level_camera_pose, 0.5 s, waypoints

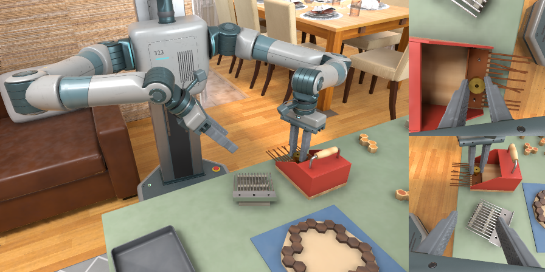R 33 479 707, 62 77 17, 27 0 -96, 71. L 266 609 791, 0 100 0, -62 0 78, 28. Camera 653, -4 55 84, 100 7 0
R508620427562577517527500404071 L566652448500600500438500578028

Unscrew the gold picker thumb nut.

R508620427562576518527500404071 L566652448500600500438500579038
